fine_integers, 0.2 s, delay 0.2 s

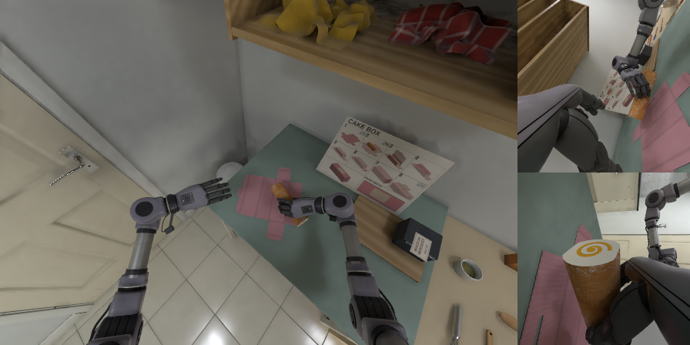R 526 -132 72, 65 40 -65, -53 85 0, 52, tips 15 13 125, 23 79 126, 5 81 126, -13 75 122, -37 87 110. L 509 161 191, 57 -44 -69, 5 86 -51, 96, tips 15 12 123, 26 -105 124, 5 -106 125, -16 -106 122, -40 -102 103. Base. Head 0 57. Camera 230 0 786, 54 0 -84, 0 -100 0
52649,-13247,7166,-6334,22046,2874,5180,1541,1302,12451,2339,7900,12552,500,8064,12552,-1331,7543,12183,-3653,8740,10960,50930,16108,19065,-1472,24476,-6917,9600,1506,1205,12307,2593,-10550,12441,500,-10626,12528,-1612,-10635,12168,-3973,-10206,10316,0,0,0,-10,9993

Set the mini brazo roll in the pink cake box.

53595,-12316,8047,-3262,22538,1415,3678,1596,2907,12249,2244,6959,12451,500,7442,12454,-1342,7358,12163,-3697,8812,10935,50854,16125,19027,-1475,24484,-6912,9600,1500,1195,12310,2592,-10540,12445,500,-10616,12531,-1612,-10638,12166,-3972,-10202,10319,17,1,-2,-19,10006
